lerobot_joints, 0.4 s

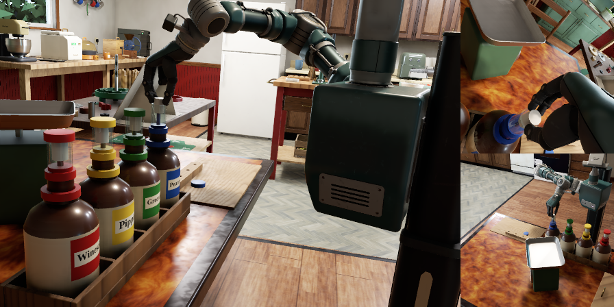R joints 123 32 -97 109 81 -82 79, 522 -11 1063, 4 1 -100, 100 -2 4, 19, tips 15 29 125, 24 62 125, 7 62 125, -10 42 58, -21 41 52. Torso joints 576. Base. Camera -111 764 1202, 47 -84 -25, -86 -50 7
{"j1.pos": 123.2, "j2.pos": 32.1, "j3.pos": -97.1, "j4.pos": 109.3, "j5.pos": 81.3, "j6.pos": -82.3, "j7.pos": 79.4, "grip.pos": 19, "thumb_x.pos": 14.8, "thumb_y.pos": 28.5, "thumb_z.pos": 124.6, "index_x.pos": 24.1, "index_y.pos": 61.8, "index_z.pos": 125.4, "middle_x.pos": 6.5, "middle_y.pos": 62.3, "middle_z.pos": 125.2, "ring_x.pos": -9.7, "ring_y.pos": 42.4, "ring_z.pos": 57.7, "little_x.pos": -21.2, "little_y.pos": 40.6, "little_z.pos": 52.4, "t1.pos": 576.0, "forward.pos": 0.0, "left.pos": 0.0, "turn_left.pos": 0.0}

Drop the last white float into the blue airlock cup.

{"j1.pos": 123.0, "j2.pos": 32.0, "j3.pos": -97.3, "j4.pos": 109.3, "j5.pos": 81.4, "j6.pos": -82.4, "j7.pos": 79.4, "grip.pos": 34, "thumb_x.pos": 14.7, "thumb_y.pos": 22.0, "thumb_z.pos": 123.5, "index_x.pos": 24.1, "index_y.pos": 69.8, "index_z.pos": 125.4, "middle_x.pos": 6.5, "middle_y.pos": 70.1, "middle_z.pos": 125.1, "ring_x.pos": -9.6, "ring_y.pos": 42.1, "ring_z.pos": 61.9, "little_x.pos": -20.3, "little_y.pos": 38.6, "little_z.pos": 55.6, "t1.pos": 575.8, "forward.pos": 0.0, "left.pos": 0.1, "turn_left.pos": 0.0}
